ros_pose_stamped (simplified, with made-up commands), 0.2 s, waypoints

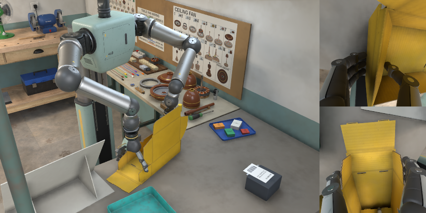R 465 -282 869, -3 0 -100, -100 1 3, 126, tips 0 -84 140, 23 76 145, 0 80 143, -23 83 142. L 454 -8 831, 0 -23 -97, 1 -97 23, 42, tips 0 36 145, 23 -23 146, 0 -23 146, -23 -23 146. Base. Camera 1298 -1147 1834, -53 69 -48, 79 61 0
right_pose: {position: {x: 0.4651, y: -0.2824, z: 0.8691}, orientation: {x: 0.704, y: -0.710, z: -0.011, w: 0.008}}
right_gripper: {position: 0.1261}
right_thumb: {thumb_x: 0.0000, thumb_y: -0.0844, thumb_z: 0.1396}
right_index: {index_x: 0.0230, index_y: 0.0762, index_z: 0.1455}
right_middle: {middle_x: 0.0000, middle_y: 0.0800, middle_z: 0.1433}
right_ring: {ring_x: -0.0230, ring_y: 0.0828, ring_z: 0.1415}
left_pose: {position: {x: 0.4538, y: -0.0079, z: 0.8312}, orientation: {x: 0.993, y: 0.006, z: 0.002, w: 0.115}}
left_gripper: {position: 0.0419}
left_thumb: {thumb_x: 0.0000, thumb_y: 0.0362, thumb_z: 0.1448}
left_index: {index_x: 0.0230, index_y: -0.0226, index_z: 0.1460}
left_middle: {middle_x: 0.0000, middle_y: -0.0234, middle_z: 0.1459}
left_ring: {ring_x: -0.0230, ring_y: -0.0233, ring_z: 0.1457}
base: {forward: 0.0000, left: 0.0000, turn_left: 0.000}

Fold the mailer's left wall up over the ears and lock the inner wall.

right_pose: {position: {x: 0.4652, y: -0.2824, z: 0.8690}, orientation: {x: 0.704, y: -0.710, z: -0.010, w: 0.008}}
right_thumb: {thumb_x: 0.0000, thumb_y: -0.0835, thumb_z: 0.1401}
right_index: {index_x: 0.0230, index_y: 0.0770, index_z: 0.1456}
right_middle: {middle_x: 0.0000, middle_y: 0.0797, middle_z: 0.1434}
right_ring: {ring_x: -0.0230, ring_y: 0.0818, ring_z: 0.1420}
left_pose: {position: {x: 0.4538, y: -0.0076, z: 0.8309}, orientation: {x: 0.993, y: 0.006, z: 0.001, w: 0.114}}
left_gripper: {position: 0.0246}
left_thumb: {thumb_x: 0.0000, thumb_y: 0.0312, thumb_z: 0.1438}
left_index: {index_x: 0.0230, index_y: -0.0196, index_z: 0.1460}
left_middle: {middle_x: 0.0000, middle_y: -0.0208, middle_z: 0.1460}
left_ring: {ring_x: -0.0230, ring_y: -0.0207, ring_z: 0.1458}
base: {forward: 0.0000, left: 0.0001, turn_left: 0.000}
